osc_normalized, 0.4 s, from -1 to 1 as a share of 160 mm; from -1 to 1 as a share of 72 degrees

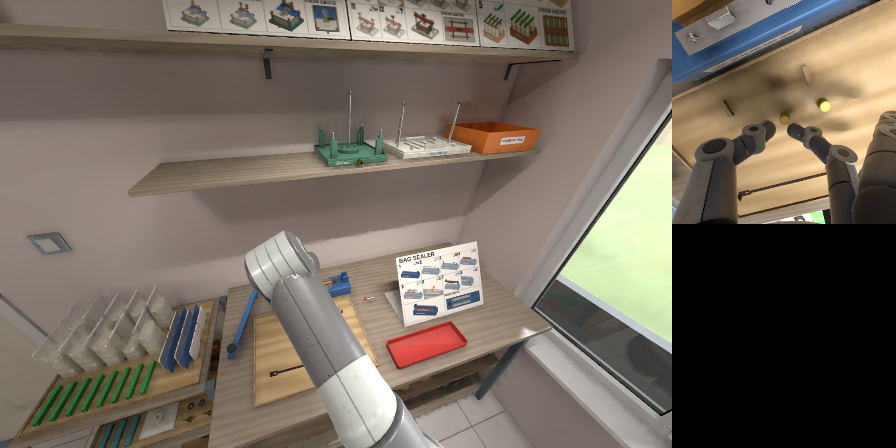R 625 63 65, 0 1 -100, -42 -91 -1, 14, tips 0 -23 174, 30 122 159, 0 14 176, -30 124 158. Base. Camera 26 131 886, 81 -25 -53, -29 -96 0

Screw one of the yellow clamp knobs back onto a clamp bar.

[-0.001, -0.005, -0.064, 0.000, 0.000, 0.000, 0.68, 0.000, 0.000, 0.000, 0.000, 0.009, -0.003, 0.000, 0.000, 0.000, 0.000, 0.004, 0.004, 0.000, 0.000, 0.000]
